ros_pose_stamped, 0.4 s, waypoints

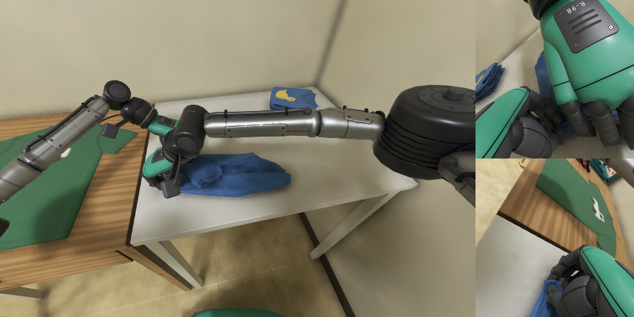R 447 170 15, 13 -6 -99, 8 100 -5, 1, tips 16 44 119, 21 60 124, 4 61 124, -13 61 122, -28 62 109. L 543 154 15, -5 -9 -99, -2 100 -9, 5, tips 17 -42 121, 21 -59 123, 4 -63 124, -13 -61 122, -27 -63 110. Base. Head 0 34. Camera 185 0 405, 68 0 -74, 0 -100 0
right_pose: {position: {x: 0.4472, y: 0.1697, z: 0.0148}, orientation: {x: 0.040, y: 0.997, z: -0.028, w: 0.064}}
right_gripper: {position: 0.0011}
right_thumb: {thumb_x: 0.0163, thumb_y: 0.0441, thumb_z: 0.1193}
right_index: {index_x: 0.0212, index_y: 0.0597, index_z: 0.1237}
right_middle: {middle_x: 0.0042, middle_y: 0.0608, middle_z: 0.1237}
right_ring: {ring_x: -0.0126, ring_y: 0.0607, ring_z: 0.1217}
right_little: {little_x: -0.0279, little_y: 0.0625, little_z: 0.1094}
left_pose: {position: {x: 0.5429, y: 0.1540, z: 0.0154}, orientation: {x: 0.010, y: -0.999, z: 0.046, w: 0.027}}
left_gripper: {position: 0.0045}
left_thumb: {thumb_x: 0.0166, thumb_y: -0.0418, thumb_z: 0.1206}
left_index: {index_x: 0.0212, index_y: -0.0593, index_z: 0.1232}
left_middle: {middle_x: 0.0037, middle_y: -0.0633, middle_z: 0.1239}
left_ring: {ring_x: -0.0126, ring_y: -0.0611, ring_z: 0.1216}
left_little: {little_x: -0.0275, little_y: -0.0632, little_z: 0.1096}
base: {forward: 0.0000, left: 0.0000, turn_left: 0.000}
head: {pan: -0.001, tilt: 0.601}

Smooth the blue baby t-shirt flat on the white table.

right_pose: {position: {x: 0.4471, y: 0.1650, z: 0.0113}, orientation: {x: 0.040, y: 0.997, z: -0.030, w: 0.064}}
right_gripper: {position: 0.0000}
right_thumb: {thumb_x: 0.0172, thumb_y: 0.0521, thumb_z: 0.1174}
right_index: {index_x: 0.0202, index_y: 0.0517, index_z: 0.1217}
right_middle: {middle_x: 0.0041, middle_y: 0.0568, middle_z: 0.1231}
right_ring: {ring_x: -0.0126, ring_y: 0.0573, ring_z: 0.1217}
right_little: {little_x: -0.0279, little_y: 0.0606, little_z: 0.1094}
left_pose: {position: {x: 0.5430, y: 0.1507, z: 0.0118}, orientation: {x: 0.010, y: -0.998, z: 0.045, w: 0.031}}
left_gripper: {position: 0.0000}
left_thumb: {thumb_x: 0.0166, thumb_y: -0.0507, thumb_z: 0.1168}
left_index: {index_x: 0.0200, index_y: -0.0522, index_z: 0.1215}
left_middle: {middle_x: 0.0047, middle_y: -0.0577, middle_z: 0.1229}
left_ring: {ring_x: -0.0126, ring_y: -0.0584, ring_z: 0.1216}
left_little: {little_x: -0.0275, little_y: -0.0602, little_z: 0.1096}
base: {forward: 0.0000, left: 0.0000, turn_left: -0.001}
